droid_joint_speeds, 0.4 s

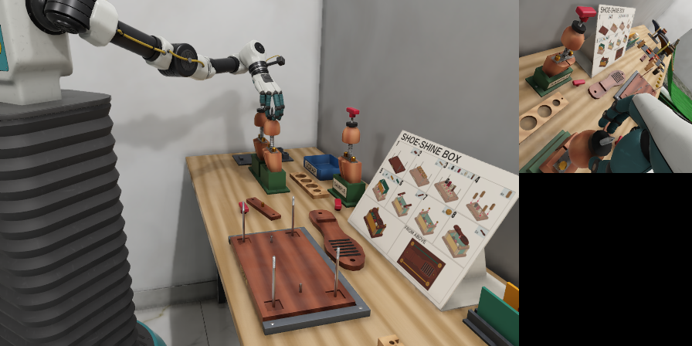R joints 60 5 30 -32 -105 110, 574 -388 258, -1 0 -100, -48 -88 0, 41, tips 15 19 124, 24 75 126, 6 75 125, -10 42 60, -22 39 54. Torso joints 453. Base. Camera -636 -1089 536, 80 50 -33, 53 -85 -1

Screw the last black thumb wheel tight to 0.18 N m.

[-0.40, 0.00, 0.76, -0.10, 0.10, -0.77, 0.56, 0.000, 0.000, 0.000, 0.000, 0.000, 0.000, 0.000, 0.000, 0.000, 0.000, -0.004, 0.015, -0.001, 0.000, 0.004, 0.000, 0.000, 0.000, 0.000]
